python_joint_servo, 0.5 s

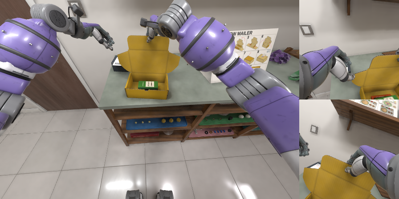R joints 97 21 -55 91 25 -65 61, 688 3 1137, 46 31 -83, 88 -1 48, 0, tips 17 41 123, 22 54 125, 9 52 125, -13 49 121. L joints 91 41 -40 79 66 -60 40, 690 194 1110, 20 -56 -80, -98 -12 -16, 32, tips 15 -23 124, 21 -70 125, 4 -71 125, -13 -71 122. Torso joints 437. Base. Head 0 50. Camera 161 0 1316, 64 0 -77, 0 -100 0
right.servo_j([1.693, 0.368, -0.967, 1.580, 0.439, -1.133, 1.073])
right.gripper.move(0.000)
right.move_thumb(0.017, 0.041, 0.123)
right.move_index(0.022, 0.054, 0.125)
right.move_middle(0.009, 0.052, 0.125)
right.move_ring(-0.013, 0.049, 0.121)
left.servo_j([1.593, 0.717, -0.703, 1.380, 1.158, -1.052, 0.697])
left.gripper.move(0.032)
left.move_thumb(0.015, -0.023, 0.124)
left.move_index(0.021, -0.070, 0.125)
left.move_middle(0.004, -0.071, 0.125)
left.move_ring(-0.013, -0.071, 0.122)
torso.move(0.437)
base.move(0.000, 0.000, 0.000)
head.move(0.000, 0.874)

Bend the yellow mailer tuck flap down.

right.servo_j([1.484, 0.452, -0.998, 1.800, -0.072, -0.941, 1.268])
right.move_thumb(0.020, 0.077, 0.102)
right.move_index(0.019, 0.031, 0.113)
right.move_middle(0.005, 0.040, 0.118)
right.move_ring(-0.012, 0.043, 0.118)
left.servo_j([1.593, 0.716, -0.703, 1.378, 1.158, -1.052, 0.695])
left.move_thumb(0.015, -0.024, 0.124)
left.move_index(0.021, -0.071, 0.125)
